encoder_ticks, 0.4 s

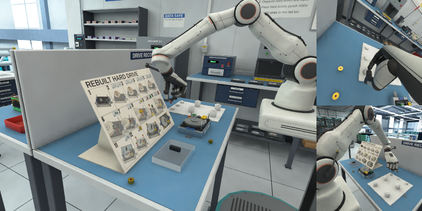R joints -19 45 80 -58 95 111, 650 76 47, 2 0 -100, -30 -95 -1, 0, tips 24 53 155, 26 77 157, 9 64 89, -14 61 80, -31 59 72. Torso joints 590. Base. Camera 218 1053 369, 45 -84 -31, -88 -48 4
1831,2565,2957,1384,3127,3309,0,24,53,155,26,77,157,9,64,89,-14,61,80,-31,59,72,590,0,0,2048

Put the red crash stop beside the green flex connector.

1767,2479,3066,1441,3187,3425,0,25,61,151,27,71,153,9,64,89,-15,61,80,-30,59,73,590,0,0,2048
